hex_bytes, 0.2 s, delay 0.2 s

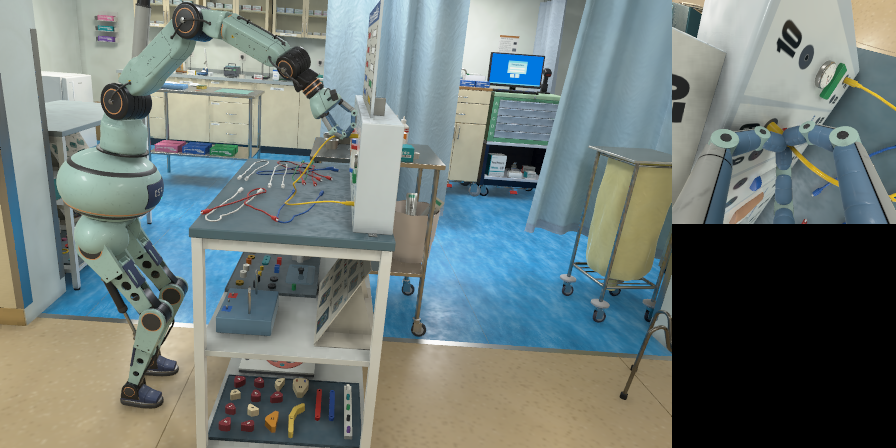R 55 235 1459, 68 73 -7, -73 68 6, 2, tips 0 -6 131, 10 1 134, -9 5 135. Base. Camera 1336, 2 33 94, 100 -7 0

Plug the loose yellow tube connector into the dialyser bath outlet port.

800800800800800800D948007CB7FF84582C8017C882580B800800800
